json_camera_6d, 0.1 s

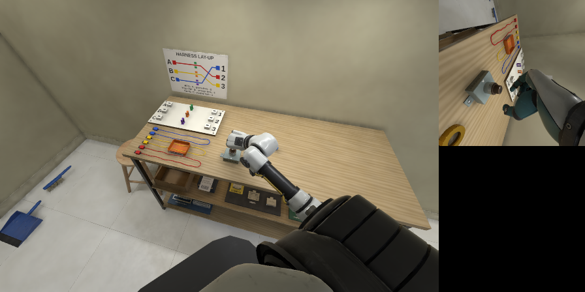R 81 -9 808, 15 -2 99, -97 -18 15, 22, tips 15 21 124, 15 71 125, 6 43 73, -10 40 66, -21 39 59. Base. Head -31 48. Camera 714, 0 -66 -75
{"arm": {"position": [0.081, -0.009, 0.808], "rotation": [-0.177, 0.983, 0.046, -0.972, -0.182, 0.148], "gripper": 0.022, "thumb": [0.015, 0.021, 0.124], "index": [0.015, 0.071, 0.125], "middle": [0.006, 0.043, 0.073], "ring": [-0.010, 0.040, 0.066], "little": [-0.021, 0.039, 0.059]}, "base": [0.000, 0.000, 0.000], "head": [-0.546, 0.845]}

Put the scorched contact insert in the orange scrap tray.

{"arm": {"position": [0.067, 0.003, 0.823], "rotation": [-0.184, 0.972, 0.147, -0.961, -0.209, 0.178], "gripper": 0.026, "thumb": [0.015, 0.018, 0.125], "index": [0.015, 0.075, 0.125], "middle": [0.006, 0.044, 0.074], "ring": [-0.010, 0.040, 0.067], "little": [-0.021, 0.039, 0.060]}, "base": [0.000, 0.000, 0.000], "head": [-0.544, 0.846]}
